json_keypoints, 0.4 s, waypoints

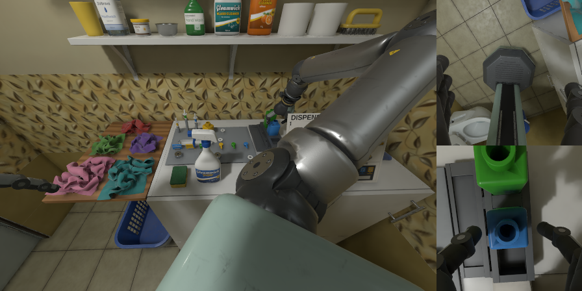R 149 -809 966, 17 -30 -94, -85 -53 1, 64, tips 0 -42 145, 23 98 133, 0 40 147, -23 98 133. L 485 28 1132, 0 0 -100, 0 -100 0, 126, tips 0 76 145, 23 -74 147, 0 -74 147, -23 -74 147. Base. Head -61 42. Camera 93 -76 1405, 36 -64 -68, -87 -49 0
{"right": {"points": [128.2, -773.5, 1078.5, 184.4, -787.3, 965.3, 113.3, -831.6, 966.4], "thumb": [0.0, -41.6, 145.0], "index": [23.0, 97.8, 133.4], "middle": [0.0, 39.9, 146.6], "ring": [-23.0, 98.0, 133.2]}, "left": {"points": [484.8, 28.1, 1251.7, 484.6, -44.6, 1131.5, 484.6, 101.4, 1131.8], "thumb": [0.0, 75.7, 144.9], "index": [23.0, -74.0, 146.6], "middle": [0.0, -74.0, 146.6], "ring": [-23.0, -74.0, 146.6]}, "base": [0.0, 0.0, 0.000], "head": [-1.056, 0.741]}

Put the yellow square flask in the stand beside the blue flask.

{"right": {"points": [156.7, -754.5, 1127.4, 216.8, -763.4, 1015.5, 150.5, -816.2, 1016.2], "thumb": [0.0, -41.7, 145.0], "index": [23.0, 100.0, 131.7], "middle": [0.0, 40.8, 146.6], "ring": [-23.0, 100.1, 131.6]}, "left": {"points": [485.0, 29.2, 1251.8, 484.9, -43.7, 1131.7, 484.9, 102.4, 1131.9]}, "base": [0.0, 0.1, 0.000]}
